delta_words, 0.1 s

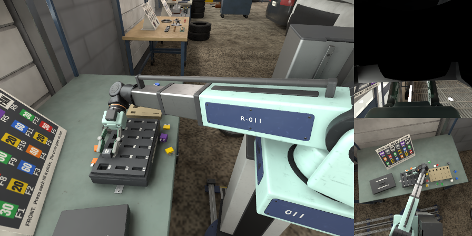R -232 457 412, -6 42 -90, 100 0 -7, 39. Base. Camera 537, 0 62 79, 100 0 0

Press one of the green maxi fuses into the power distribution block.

R up 7 tipaway 0 B500500500
